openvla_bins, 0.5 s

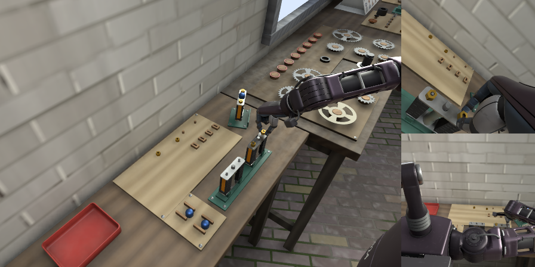R 185 -9 812, -1 71 71, -73 -49 47, 2, tips 12 29 105, 13 50 106, 6 38 58, -9 35 52, -18 34 47. Base. Camera 1536, 1 -71 -70

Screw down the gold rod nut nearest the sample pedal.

128 128 128 128 128 128 26 121 117 131 131 139 130 128 128 128 128 128 128 128 128 128 128 128 128
